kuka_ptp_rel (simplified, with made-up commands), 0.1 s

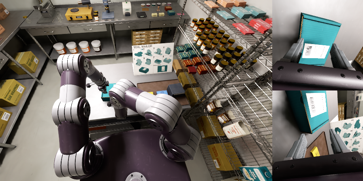R joints -47 42 47 88 54 -53 87, 457 28 150, 81 -7 -58, 57 -5 82, 60. L joints -3 55 2 98 -4 8 -84, 559 167 170, 30 -1 -95, 95 -2 30, 70. Torso joints 917. Base. Head -8 56. Camera 14 -9 901, 55 -8 -83, -14 -99 0

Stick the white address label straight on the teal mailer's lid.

END
